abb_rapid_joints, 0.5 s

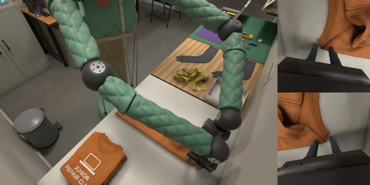R joints 75 -2 -98 41 87 -80 -77, 951 115 821, -9 -6 -99, 85 51 -11, 38. L joints 68 38 -85 78 80 -79 -19, 873 245 823, -9 -5 -99, -85 -51 10, 36. Torso joints 773. Base. Camera 1057 -200 1586, -60 24 -77, 37 93 0
T_ROB_R: MoveAbsJ [75.2,-2.1,-97.8,40.8,86.6,-79.6,-76.6], vmax, fine, tool0;
T_ROB_R: g_MoveTo 37.7;
T_ROB_L: MoveAbsJ [68.2,37.7,-85.5,77.8,80.0,-79.4,-19.2], vmax, fine, tool0;
T_ROB_L: g_MoveTo 36.5;
Set_torso [772.6];
Set_base [0.0,0.0,0.0];

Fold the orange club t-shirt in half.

T_ROB_R: MoveAbsJ [74.5,-2.7,-97.7,39.5,86.3,-79.2,-77.2], vmax, fine, tool0;
T_ROB_L: MoveAbsJ [67.6,37.4,-85.5,77.1,79.7,-78.9,-19.6], vmax, fine, tool0;
Set_base [0.1,0.0,0.0];
